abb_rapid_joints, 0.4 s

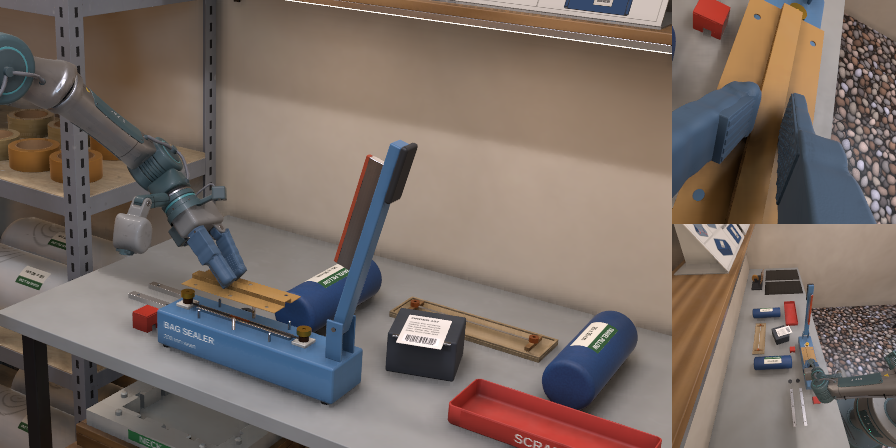R joints 25 24 107 -59 64 -70, 423 -390 144, -30 -71 -64, -95 24 18, 18. Torso joints 19. Base. Camera -1103 -1044 854, 90 27 -34, 31 -95 4
MoveAbsJ [24.6,24.1,106.7,-58.7,64.2,-70.3], vmax, fine, tool0;
g_MoveTo 17.9;
Set_torso [19.0];
Set_base [0.0,0.0,0.0];

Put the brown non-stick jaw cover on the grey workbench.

MoveAbsJ [15.5,32.1,91.4,-52.6,74.3,-72.3], vmax, fine, tool0;
g_MoveTo 0.0;
